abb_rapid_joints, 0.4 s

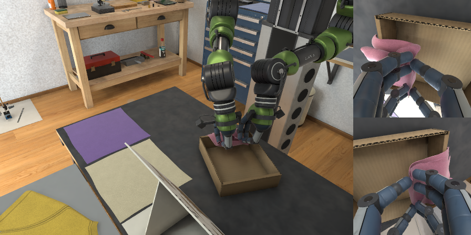R joints -51 21 59 18 -61 157, 371 191 84, -23 -20 -95, -31 -91 26, 0, tips 0 -9 143, 12 9 145, -12 9 145. L joints -2 -30 112 -24 -69 -96, 299 214 84, 7 -29 -95, 31 91 -26, 0, tips 0 5 144, 12 -7 146, -12 -7 146. Torso joints 820. Base. Camera 826 645 617, -43 -70 -58, -86 51 1
T_ROB_R: MoveAbsJ [-50.5,21.5,59.4,17.7,-60.7,157.4], vmax, fine, tool0;
T_ROB_R: g_MoveTo 0.3;
T_ROB_R: Set_thumb [0.0,-8.6,143.0];
T_ROB_R: Set_index [11.5,8.9,144.8];
T_ROB_R: Set_middle [-11.5,8.7,145.3];
T_ROB_L: MoveAbsJ [-2.2,-29.9,112.2,-23.6,-68.9,-96.3], vmax, fine, tool0;
T_ROB_L: g_MoveTo 0.0;
T_ROB_L: Set_thumb [0.0,5.4,144.1];
T_ROB_L: Set_index [11.5,-7.2,145.9];
T_ROB_L: Set_middle [-11.5,-6.8,146.0];
Set_torso [820.4];
Set_base [0.0,0.0,0.0];

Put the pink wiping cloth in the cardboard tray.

T_ROB_R: MoveAbsJ [-51.1,25.3,50.7,20.3,-53.0,154.7], vmax, fine, tool0;
T_ROB_R: g_MoveTo 0.0;
T_ROB_R: Set_thumb [0.0,-1.1,139.7];
T_ROB_R: Set_index [11.5,2.9,142.5];
T_ROB_R: Set_middle [-11.5,3.1,142.7];
T_ROB_L: MoveAbsJ [1.9,-28.5,108.8,-26.6,-64.9,-98.5], vmax, fine, tool0;
T_ROB_L: g_MoveTo 0.1;
T_ROB_L: Set_thumb [0.0,-4.0,139.9];
T_ROB_L: Set_index [11.5,1.0,142.7];
T_ROB_L: Set_middle [-11.5,2.1,142.0];
Set_base [0.2,-0.1,0.0];
